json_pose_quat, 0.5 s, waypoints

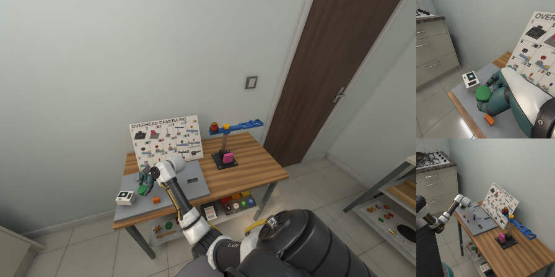R 540 -84 126, -4 57 -82, 100 6 0, 22, tips 15 20 124, 15 70 125, 6 44 65, -9 40 58, -21 40 53. Base. Head -41 36. Camera 73 -60 710, 59 -53 -61, -66 -75 2
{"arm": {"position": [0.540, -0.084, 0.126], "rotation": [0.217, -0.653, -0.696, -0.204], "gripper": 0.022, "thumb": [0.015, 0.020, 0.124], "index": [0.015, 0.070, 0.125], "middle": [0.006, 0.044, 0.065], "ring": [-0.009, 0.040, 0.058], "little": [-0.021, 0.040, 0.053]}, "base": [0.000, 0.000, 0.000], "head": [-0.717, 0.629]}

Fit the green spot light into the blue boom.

{"arm": {"position": [0.547, -0.155, 0.225], "rotation": [0.199, -0.706, -0.643, -0.221], "gripper": 0.007, "thumb": [0.017, 0.044, 0.118], "index": [0.018, 0.047, 0.118], "middle": [0.006, 0.045, 0.063], "ring": [-0.010, 0.041, 0.056], "little": [-0.021, 0.041, 0.051]}, "head": [-0.715, 0.629]}
